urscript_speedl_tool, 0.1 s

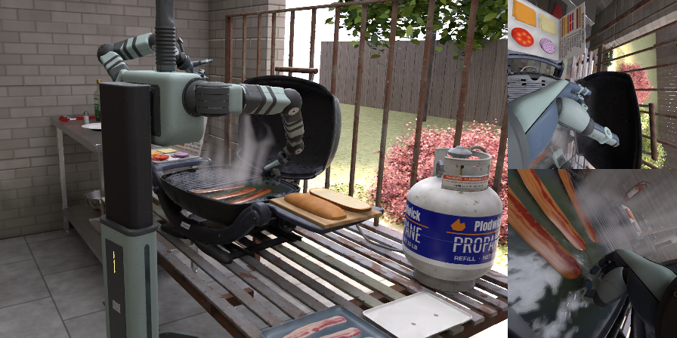R 81 525 1891, 0 100 0, -85 0 53, 6, tips 15 26 90, 15 53 92, 5 37 62, -8 34 56. L -192 73 2082, 93 -2 36, 22 -77 -61, 61, tips 13 10 103, 13 -89 104, 5 -36 62, -8 -34 55. Base. Camera 772, 1 24 97, 100 -2 0

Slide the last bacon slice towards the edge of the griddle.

speedl(in_tool([-0.001, -0.007, 0.047, 0.00, 0.00, 0.00]), a=5) # right
rq_move(236) # right
set_thumb([0.000, 0.000, 0.000]) # right
set_index([0.000, 0.000, 0.000]) # right
set_middle([0.000, 0.000, 0.000]) # right
set_ring([0.000, 0.000, 0.000]) # right
speedl(in_tool([0.000, 0.000, 0.000, 0.00, 0.00, 0.00]), a=5) # left
rq_move(63) # left
set_thumb([0.000, 0.000, 0.000]) # left
set_index([0.000, 0.000, 0.000]) # left
set_middle([0.000, 0.000, 0.000]) # left
set_ring([0.000, 0.000, 0.000]) # left
set_base([0.000, 0.000, 0.00])
